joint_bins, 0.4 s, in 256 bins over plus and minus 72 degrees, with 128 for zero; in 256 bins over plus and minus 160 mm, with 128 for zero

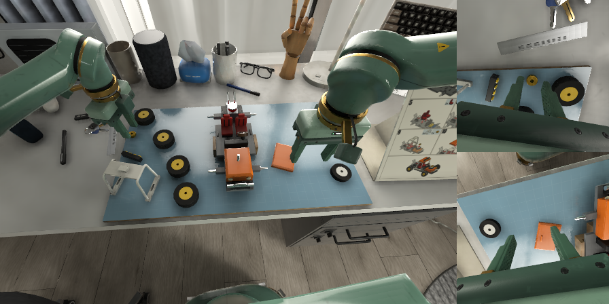R joints 127 57 -116 133 -114 90 -128, 414 -227 95, 0 1 -100, 10 100 1, 60. L joints 89 33 -73 81 -144 115 76, 611 203 41, 0 0 -100, 94 -35 0, 31. Torso joints 178. Base. Head -9 56. Camera 212 -11 457, 55 -9 -83, -16 -99 0

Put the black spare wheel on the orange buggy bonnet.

127 159 114 127 113 127 100 140 128 128 128 128 128 128 128 73 128 128 128 128 128 128
